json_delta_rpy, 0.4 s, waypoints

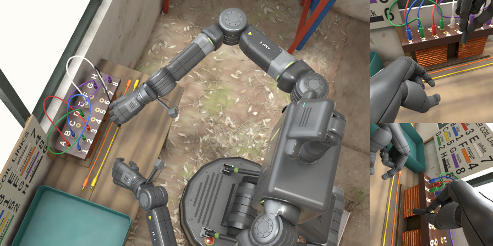R 580 -3 165, 42 5 -90, 39 89 23, 0, tips 14 38 125, 16 56 127, 6 44 67, -10 42 59, -22 41 53. L 508 104 75, 16 -53 -83, -99 -5 -16, 8, tips 15 -31 124, 15 -63 125, 7 -44 74, -10 -40 66, -22 -39 60. Base. Camera 341 439 1509, 1 -35 -94, -94 -32 10

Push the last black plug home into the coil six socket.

{"right": {"position": {"x": 18.5, "y": -24.7, "z": 24.5}, "rotation": {"roll": -10.7, "pitch": -12.3, "yaw": 9.5}, "thumb": {"thumb_x": 1.0, "thumb_y": 10.1, "thumb_z": -3.1}, "index": {"index_x": 1.5, "index_y": -9.0, "index_z": -2.8}, "middle": {"middle_x": 0.0, "middle_y": -0.1, "middle_z": -0.4}, "ring": {"ring_x": 0.0, "ring_y": 0.0, "ring_z": 0.1}, "little": {"little_x": 0.3, "little_y": 0.0, "little_z": 0.0}}, "left": {"position": {"x": 5.4, "y": -12.0, "z": 6.4}, "rotation": {"roll": 5.9, "pitch": -1.6, "yaw": -17.2}, "grip": 0.09, "thumb": {"thumb_x": 0.6, "thumb_y": -0.3, "thumb_z": 0.5}, "index": {"index_x": 0.3, "index_y": -0.3, "index_z": 0.4}, "middle": {"middle_x": 0.0, "middle_y": 0.5, "middle_z": -0.4}, "ring": {"ring_x": 0.0, "ring_y": -0.3, "ring_z": -0.5}, "little": {"little_x": 0.4, "little_y": -0.5, "little_z": -0.4}}, "base": {"forward": 0.1, "left": 0.0, "turn_left": 0.0}}
